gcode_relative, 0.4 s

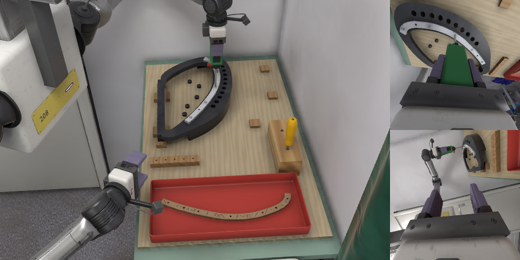R 344 -69 243, 5 99 -14, -1 -14 -99, 60. L 374 516 242, -1 0 -100, 38 -92 0, 42. Base. Camera 738 -718 1084, -25 68 -69, 95 33 -2

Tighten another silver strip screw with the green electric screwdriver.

T2 G91 G1 X0.0 Y0.0 Z0.0 A0.0 B0.0 C0.0 S31.8
